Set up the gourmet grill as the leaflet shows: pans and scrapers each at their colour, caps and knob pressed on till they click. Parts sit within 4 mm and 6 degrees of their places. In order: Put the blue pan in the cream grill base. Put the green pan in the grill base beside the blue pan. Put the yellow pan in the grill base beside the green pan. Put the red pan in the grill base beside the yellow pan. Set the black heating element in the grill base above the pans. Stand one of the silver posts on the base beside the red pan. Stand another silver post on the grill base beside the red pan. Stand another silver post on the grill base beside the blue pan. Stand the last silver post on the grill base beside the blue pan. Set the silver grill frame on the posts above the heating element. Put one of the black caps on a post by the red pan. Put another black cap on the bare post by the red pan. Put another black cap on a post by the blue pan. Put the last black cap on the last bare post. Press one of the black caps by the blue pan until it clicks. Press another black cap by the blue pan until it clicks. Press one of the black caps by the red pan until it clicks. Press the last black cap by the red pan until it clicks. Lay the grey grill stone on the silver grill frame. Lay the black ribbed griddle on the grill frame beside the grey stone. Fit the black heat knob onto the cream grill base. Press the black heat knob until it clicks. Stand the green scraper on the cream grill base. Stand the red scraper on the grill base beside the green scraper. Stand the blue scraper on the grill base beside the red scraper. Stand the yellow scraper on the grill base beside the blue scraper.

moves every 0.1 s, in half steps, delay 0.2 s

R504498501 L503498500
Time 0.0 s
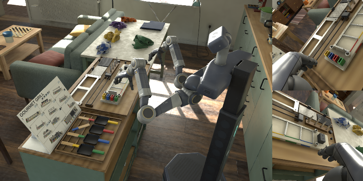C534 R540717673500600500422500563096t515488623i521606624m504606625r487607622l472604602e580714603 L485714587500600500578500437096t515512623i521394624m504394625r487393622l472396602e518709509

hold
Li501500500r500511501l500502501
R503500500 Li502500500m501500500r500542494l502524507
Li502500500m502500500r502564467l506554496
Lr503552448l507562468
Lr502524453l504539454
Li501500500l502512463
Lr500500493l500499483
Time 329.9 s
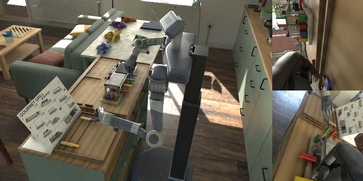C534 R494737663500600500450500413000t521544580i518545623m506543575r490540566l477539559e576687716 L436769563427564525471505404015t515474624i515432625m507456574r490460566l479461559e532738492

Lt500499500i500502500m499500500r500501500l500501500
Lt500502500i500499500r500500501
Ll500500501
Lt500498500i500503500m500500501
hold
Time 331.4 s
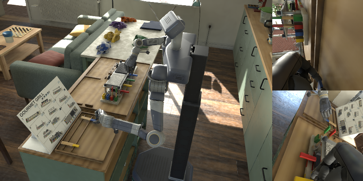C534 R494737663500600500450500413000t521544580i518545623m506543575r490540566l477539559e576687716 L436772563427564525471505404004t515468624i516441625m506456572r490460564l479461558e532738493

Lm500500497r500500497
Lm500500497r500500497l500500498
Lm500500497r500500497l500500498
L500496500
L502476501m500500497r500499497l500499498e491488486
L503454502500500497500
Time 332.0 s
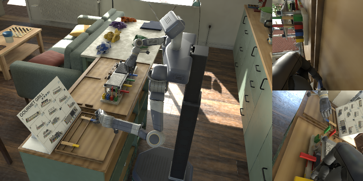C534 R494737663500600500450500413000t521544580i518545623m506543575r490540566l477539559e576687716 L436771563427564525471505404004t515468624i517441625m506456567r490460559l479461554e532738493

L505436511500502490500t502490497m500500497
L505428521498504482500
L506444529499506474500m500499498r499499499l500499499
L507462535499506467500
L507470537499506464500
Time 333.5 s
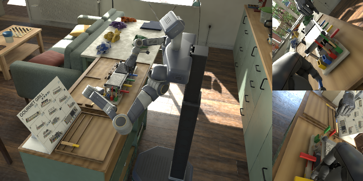C534 R494738663500600500450500413000t521544580i518545623m506543575r490540566l477539559e576687716 L442744588497596527469525408004t516467624i517441625m506455563r490457556l478458550e482712497

L507476537497506466500e458484551
L507476537497506466500e461486554
L507478537499506464500e465488556
L506478539500506466500e466486557
L506476539499506467500e471490561
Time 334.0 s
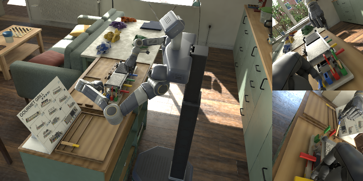C534 R494738663500600500450500413000t521544580i518545623m506543575r490540566l477539559e576687716 L445737599530592524473533409004t516467624i517441625m506455563r490457556l478458550e471707511

L507478537497506466500e474494563
L507480537497506466500
L509482536499506467500
L508488533499506470500
L505510521500504480500
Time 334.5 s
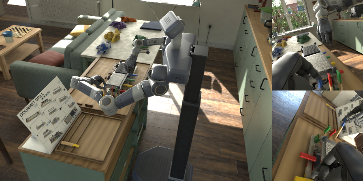C534 R494738663500600500450500413000t521544580i518545623m506543575r490540566l477539559e576687716 L448731610560577520479539410004t516467624i517441625m506455563r490457556l478458550e465706527

L503530510500502490500
L503524502
hold
hold
L502498497
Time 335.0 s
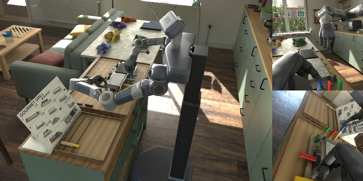C534 R494738663500600500450500413000t521544580i518545623m506543575r490540566l477539559e576687716 L449734614571568518483541411004t516467624i517441625m506455563r490457556l478458550e464708535

hold
L500502493503498502500
L501506488506498502500
L501508486
L499508484
L498508486
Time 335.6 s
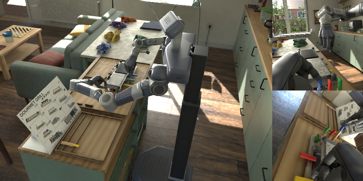C534 R494738663500600500450500413000t521544580i518545623m506543575r490540566l477539559e576687716 L449735613570569520483543411004t516467624i517441625m506455563r490457556l478458550e465709533

L500508490
L504502505485500504500e492478504
L510496524470500508500
L511494535466500510500
L511498535466500510500
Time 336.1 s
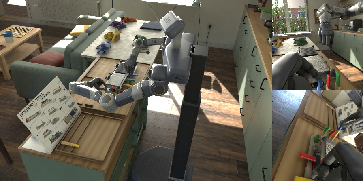C534 R494737663500600500450500413000t521544580i518545623m506543575r490540566l477539559e576687716 L448737611569570517483539410004t516467624i517441625m506455563r490457556l478458550e465708532

L513502537464500509500
L510506537467498508500
L508514523481498506500
L505520506
L502524497
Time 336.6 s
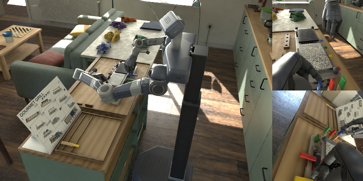C534 R494738663500600500450500413000t521544580i518545623m506543575r490540566l477539559e576687716 L451738622563578491481504402004t516467624i517441625m506455563r490457556l478458550e461698543

L501520496
L501510498
hold
hold
Lt503490498
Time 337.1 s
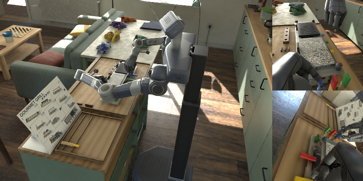C534 R494738663500600500450500413000t521544580i518545623m506543575r490540566l477539559e576687716 L451743622562578491481504402004t516467624i517441625m506455563r490457556l478458550e462700544

hold
hold
hold
L504500495
Lt500490497
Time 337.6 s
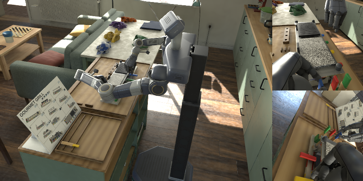C534 R494738663500600500450500413000t521544580i518545623m506543575r490540566l477539559e576687716 L451743622562578491481504402004t518467624i517441625m506455563r490457556l478458550e462700544

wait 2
Lt500495499i500505499
L501498498t501500500i500501500
Lt500502500i500499500
Lt500503500i500498500
Lt500504500i500496500
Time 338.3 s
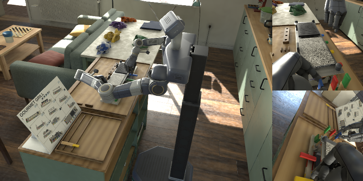C534 R494738663500600500450500413000t521544580i518545623m506543575r490540566l477539559e576687716 L451743622562578491481504402006t517469625i516440626m506455563r490457556l478458550e462700544

Lt500507500i500491500m500500502r500501502l500501501
L502498497t499506500i499492500m500499504r500504504l501502505
Lm500500506r500501505l500501504
Lt499502500m500500506r500501503l501502504
Lt499501500m500501504r500499505l501501504
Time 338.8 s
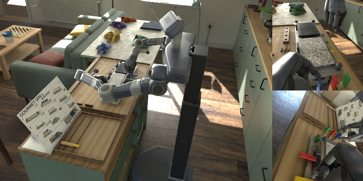C534 R494738663500600500450500413000t521544580i518545623m506543575r490540566l477539559e576687716 L451742622562578491481504402018t516476624i516431626m506455567r490460559l478460554e462700544

Lm500500502l501501504
Lm500500502l500500503
Lm500500502r500500502
Ll500500501
L502486497m500500502r500501501e496488502
L502462497r500501501e493478500
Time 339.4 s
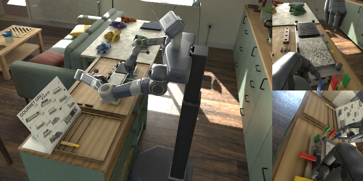C534 R494738663500600500450500413000t521544580i518545623m506543575r490540566l477539559e576687716 L451742622562578491481504402019t516477624i515430626m506455572r490459565l478461559e462700544

L499450484501500506500m500501501e493476483
L494452461504500515500m500501501e494472451
L488470437505500524500
L486494421508502530500
L485508415510502534500
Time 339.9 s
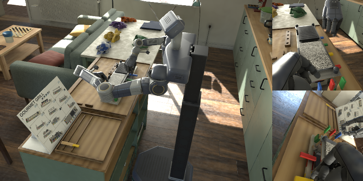C534 R494738663500600500450500413000t521544580i518545623m506543575r490540566l477539559e576687716 L449733617556583492481504402018t516477624i515430626m506456574r490460566l478461559e461694533

L484514412510500534500e526502406
L483514414508500533500
L485514415508500533500
L485514415510500534500
L483514414507500535500e552514424
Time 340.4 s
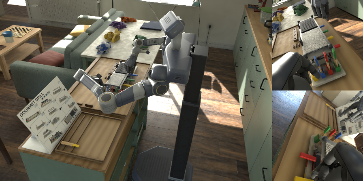C534 R494737663500600500450500413000t521544580i518545623m506543575r490540566l477539559e576687716 L443736594527596499479505402018t516477624i515430626m506457574r490460566l478461559e469696506

L483514414507502535500e556512429
L485516415508502533500e565522434
L485516415508500533500e569528442
L485516415507500535500e571528450
L485518415509500536500e576532456
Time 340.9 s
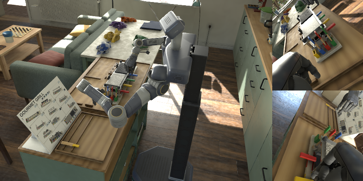C534 R494737663500600500450500413000t521544580i518545623m506543575r490540566l477539559e576687716 L437741570494599508476506403018t516477624i515430626m506457574r490460566l478461559e487702487

L485518415510500534500e576538466
L485518415508502533500e574540477
L484518417507502535500e572540485
L484518417507500535500e569542493
L484518417507500535500e563544501
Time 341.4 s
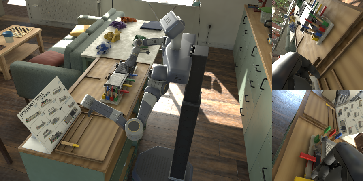C534 R494737663500600500450500413000t521544580i518545623m506543575r490540566l477539559e576687716 L431746547462591516474506404018t516477624i515430626m506457574r490460566l478461559e508712478

L482518416509500536500e556542508
L482520416510500534500e547538514
L482520416508500533500e534536517
L484520417507502535500e523532519
L483526421507500535500e513530519
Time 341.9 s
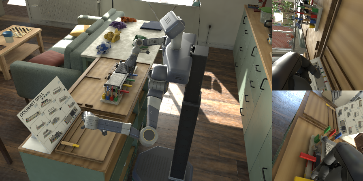C534 R494737663500600500450500413000t521544580i518545623m506543575r490540566l477539559e576687716 L424750524434572523472506404018t516477624i515430626m506457574r490460566l478461559e523724481

L484536427507500532500e502526518
L487544443504500522500
L494544471501500513500
L499534492
hold
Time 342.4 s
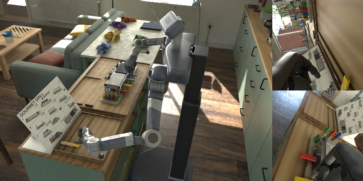C534 R494737663500600500450500413000t521544580i518545623m506543575r490540566l477539559e576687716 L419759505418550527471504404018t516477624i515430626m506457574r490460566l478461559e524730485

hold
L503498500500500500500
hold
hold
hold
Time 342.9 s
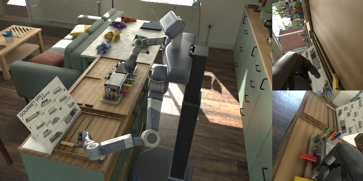C534 R494737663500600500450500413000t521544580i518545623m506543575r490540566l477539559e576687716 L419762505417549527471504404018t516477624i515430626m506457574r490460566l478461559e524731486

L502498501
L502498504
L502498504
hold
hold
L499518502t500497499i500504499
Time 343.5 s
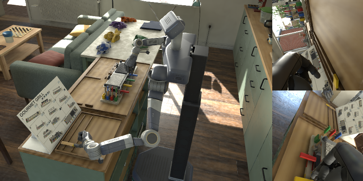C534 R494737663500600500450500413000t521544580i518545623m506543575r490540566l477539559e576687716 L419762505418549527471504405018t516477624i515430626m506457574r490460566l478461559e524731486

L498538503t500493498i501508498m500500498r500500498l500500499
L500542503t500498500i500503500m499500500r499500500l501500500
L502536501t500496499i500504499m500500499r500500499l501500499e491502506
L502520501t500493499i500506499m500500497r500500497l501500497e493498500
Lt499501501i499498501m500500501r500500501l500500501
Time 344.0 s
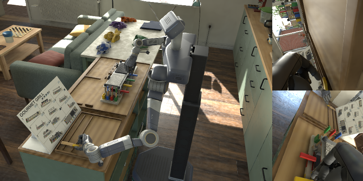C534 R494737663500600500450500413000t521544580i518545623m506543575r490540566l477539559e576687716 L418771506418549527471504405012t516473624i516435625m506457573r490460565l479461559e522733488

L503500500
Li499495501m500500502r500500502l500500502
L503498500501500498500m500500501r500500501
Lt500501500
Lt500493500i500506500
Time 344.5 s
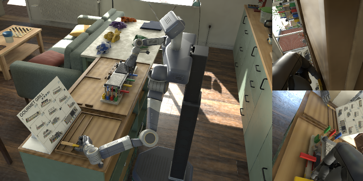C534 R494737663500600500450500413000t521544580i518545623m506543575r490540566l477539559e576687716 L418772506418550527471504405013t515473625i515433626m506457574r490460566l479461560e522733488

Lt500494500i500505500
Lt500494500i500506500
Lt500495500i501506500
Lt500495500i501506500
Lt501496499i501504499
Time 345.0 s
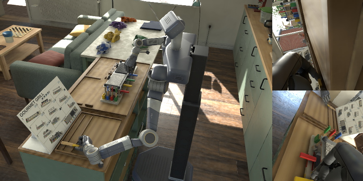C534 R494737663500600500450500413000t521544580i518545623m506543575r490540566l477539559e576687716 L418772506418550528471504405005t515468625i515439626m506457574r490460566l479461560e522733488

Lt501492497i501508497m500500498r500499498l500500498
Lt502488495i502511495m500500497r500500497l501500497
L502500501t501488496
Lt501487496i502512496m500500497r500500497l501499497
Lm500500497r500500497
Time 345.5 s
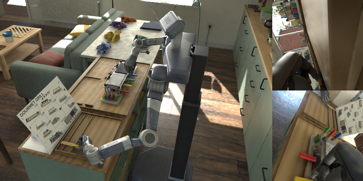C534 R494737663500600500450500413000t521544580i518545623m506543575r490540566l477539559e576687716 L418772506418550528471504405003t515466624i516440625m506457572r490460564l479461557e522733488

Lm500500497l500500498
Lm500500497r500500497l500500498
L502486501
L502464501m500500497r500499497l500499498
L505442511500502497500
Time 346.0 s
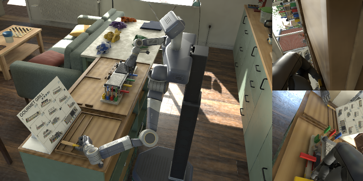C534 R494737663500600500450500413000t521544580i518545623m506543575r490540566l477539559e576687716 L418771506418550528471505405003t515466624i516440625m506456567r490460560l479460554e522733488

L508428530499504487500m500500497r500499498l500499498e504476478
L511434553499504477500e496470475
L515452572499506470500e485472479
L515466582499508467500t502488496m500499498r500499499l500499499e473474483
L514470584500508466500e463470486
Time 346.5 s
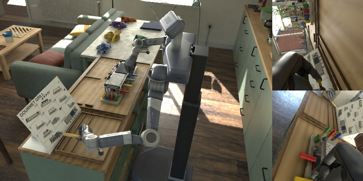C534 R494737663500600500450500413000t521544580i518545623m506543575r490540566l477539559e576687716 L421756517428562530468509406003t515466624i516440625m507456564r490459557l478459551e522727483

L514472584500508466500e455468490
L515472585500508466500r499499499e449468495
L515472585500508466500e443468501
L514470584500508466500e438468507
L515472582500508466500e436470513
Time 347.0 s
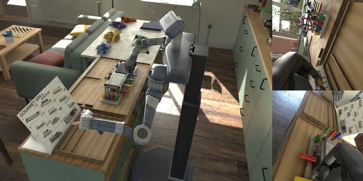C534 R494737663500600500450500413000t521544580i518545623m506543575r490540566l477539559e576687716 L425749540455583534466519408003t515466624i516440625m507455562r490458556l478458551e509718481

L516474583499506464500e433472521
L514474584499506464500e431472527
L514472584500508466500e431472534
L514474584500508466500e432476542
L514474584500508466500e438480549
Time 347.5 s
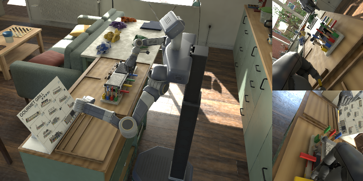C534 R494738663500600500450500413000t521544580i518545623m506543575r490540566l477539559e576687716 L430743562484593535467528410003t515466624i516440625m507455562r490458556l478458551e494711485

L514474584500506466500e439480554
L514476584500506466500e441484561
L514476584500508466500e445488569
L514476584500508466500e449486574
L516476583499508467500
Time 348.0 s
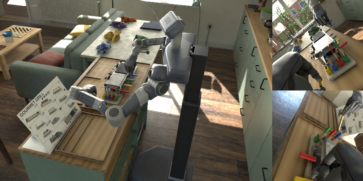C534 R494738663500600500450500413000t521544580i518545623m506543575r490540566l477539559e576687716 L435735587522592534472539412003t515466624i516440625m507455562r490458556l478458551e474704503

L516476583499506467500
L515478582500506466500
L514482579501508468500
L512498563500506476500e481496578
L507522535501502486500
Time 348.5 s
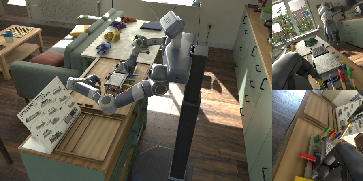C534 R494738663500600500450500413000t521544580i518545623m506543575r490540566l477539559e576687716 L440729611553580530480546413003t515466624i516440625m507455562r490458556l478458551e464703526

L505528511499500494500
L503514500
hold
hold
hold
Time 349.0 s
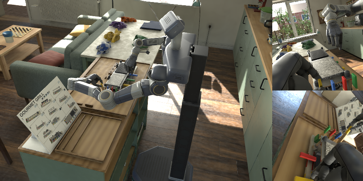C534 R494737663500600500450500413000t521544580i518545623m506543575r490540566l477539559e576687716 L441733616558576529482547413003t515466624i516440625m507455562r490458556l478458551e463704533

hold
hold
L504498495
hold
L502500497
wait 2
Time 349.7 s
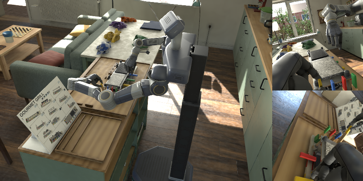C534 R494738663500600500450500413000t521544580i518545623m506543575r490540566l477539559e576687716 L441733615558576529482547413003t515466624i516440625m507455562r490458556l478458551e463704532

L502506497
L504514495498498499500
L504514491
L501510486
L499508484
L500508490497500500500
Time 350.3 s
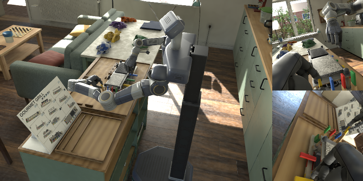C534 R494738663500600500450500413000t521544580i518545623m506543575r490540566l477539559e576687716 L441735615558576529483546413003t515466624i516440625m507455562r490458556l478458551e464705532

L504500505485500504500
L510494524471500509500
L511494535466500510500t503488497r500499500e483454530
L512496538464500509500e485454541
L512500538464500509500e489460549
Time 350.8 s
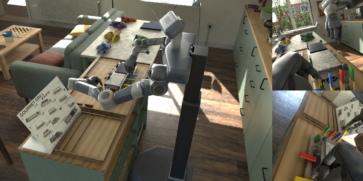C534 R494737663500600500450500413000t521544580i518545623m506543575r490540566l477539559e576687716 L441737616555581517481532407003t515466624i516440625m507455562r490457556l478458551e462700534

L511506535467500508500e493462551
L506514522481500506500
L504520508
L504524498
L502520497
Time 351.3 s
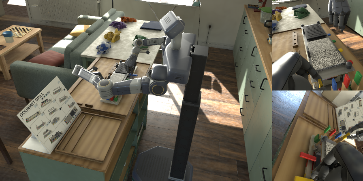C534 R494738663500600500450500413000t521544580i518545623m506543575r490540566l477539559e576687716 L443739624550586495480506402003t517466625i516441625m507455562r490457556l478458551e460693544

L502510497
hold
L501500498
hold
L502500497t500488496
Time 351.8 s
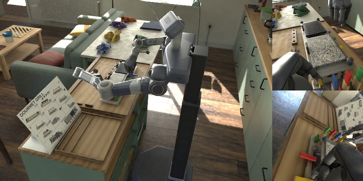C534 R494738663500600500450500413000t521544580i518545623m506543575r490540566l477539559e576687716 L443743624550586495480506402003t517466625i516441625m507455562r490457556l478458551e461695545

R501496498 Lt500491497i501509497
R501478498 Lt500497499i500503499
R501458498 L502498497t500501500i500499500
R501440496e495468504 Lt500502500i500498500
R501432496e488464503 L502494497t500503500i500497500
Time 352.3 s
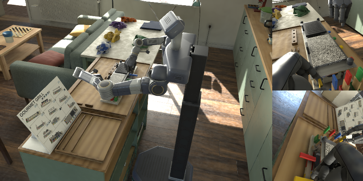C534 R494736663500600500450500413000t521544580i518545623m506543575r490540566l477539559e576686716 L443743624550586495480506402004t516467624i516440625m507455562r490457556l478458551e461695544

R500442497e490470503 L502476497t501504500i500496500e499498502
R500460497 L505452496t500511500i500489500m500501505r500502503l500502504e496476492
R502478497 L517432493t499514500i499486500m500501504r500501503l500501503
L531420491m500501509r500502506l501502506
L544418487r500501504l501500503
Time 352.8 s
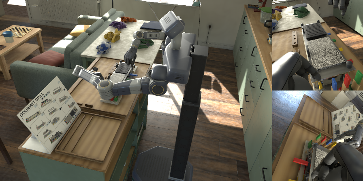C534 R494720663500600500450500413000t521544580i518545623m506543575r490540566l477539559e575678716 L444736624550587495480506402016t517475625i516431626m507456565r490458558l478459552e460690541

L549426486m500500506l500500503
L541452488r500500502l500500502e501480471
L527478490m500500502r500500502e501486481
L515494493r500500502
Lr500500502l501500501
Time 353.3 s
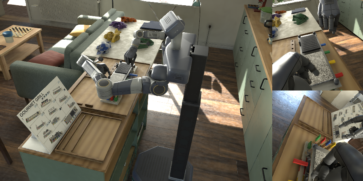C534 R494720663500600500450500413000t521544580i518545623m506543575r490540566l477539559e575678716 L454718621550587495480506402029t515484624i515423626m507457573r490459563l478460557e460684532

hold
R501498498 Ll501500501
Lr500501501
Rt500501508i499510503m500500504r500500501 Ll500501501
Rt498492529i497530505m499505521r500499513l501498506
Rt496468543i499547503m498528543r499509538l501500526
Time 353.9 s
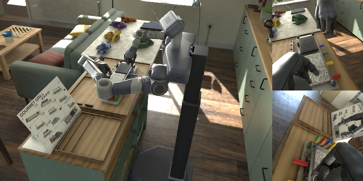C534 R494720663500600500450500413000t521544581i517546624m506543575r490540567l477539559e575678716 L455718621550586495480506402029t515484624i515423626m507457574r490460566l479461559e460684531

Rt495449534i502550498m498552544r497545553l497525546
Rt496453515i503534496m499552528r498563541l493560538
Rt498471501i502521496m500533510r499556517l493561518
Rt499488498i503511497m500518500r500525500l498542497
Rm500509499r500511498l500516494
